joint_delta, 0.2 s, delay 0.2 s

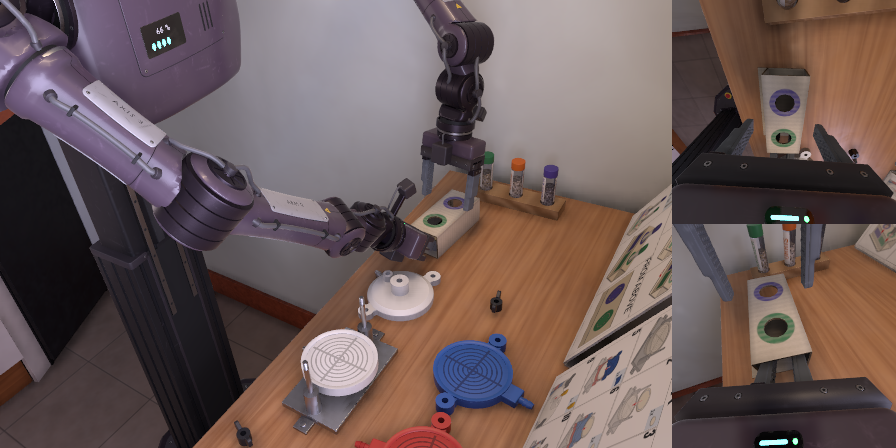R joints 45 -10 -121 55 6 -12 -113, 347 287 18, 24 75 -61, 95 -30 0, 20. L joints 64 75 -103 100 -50 -2 9, 354 355 84, -2 -19 -98, 98 -21 2, 86. Torso joints 902. Base. Camera 744 -539 737, -48 65 -58, 84 53 -11

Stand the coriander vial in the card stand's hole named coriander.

R546588497658507439493500 L543559516570445393388464 B500500500
